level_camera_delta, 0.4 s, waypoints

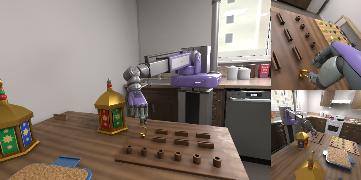R 17 255 611, 0 100 0, 23 0 -97, 19, tips 15 31 122, 23 65 123, 6 64 123, -9 32 78, -18 32 70. Base. Camera 1200, -1 19 98, 100 6 0

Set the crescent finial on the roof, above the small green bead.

R499559501500490500501t500500500i500500500m500500500r500500499l501500500 B500500500
